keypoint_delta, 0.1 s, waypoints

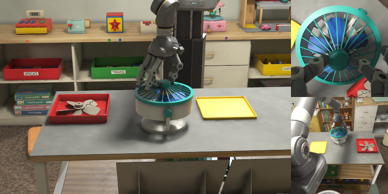R 66 560 1534, -1 100 -1, -84 -1 -55, 40, tips 0 -34 175, 30 95 176, 0 29 177, -30 94 176. Base. Camera 747, 0 38 93, 100 1 0

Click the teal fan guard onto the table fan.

R500516499489500495513501511t500516495i500500500m500477493r500500500 B500500499
